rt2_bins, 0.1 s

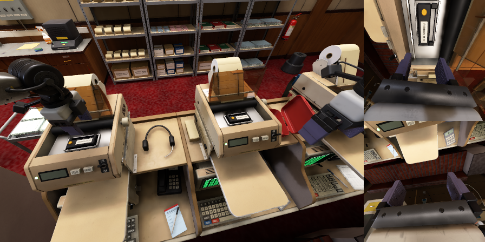R 351 -380 404, 0 0 -100, 0 -100 0, 94. L 581 264 308, 0 0 -100, 98 -17 0, 55. Base. Camera 237 -15 650, 65 -13 -75, -19 -98 0

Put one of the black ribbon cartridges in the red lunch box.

0 128 128 128 128 128 128 0 130 140 120 128 128 140 106 128 128 128
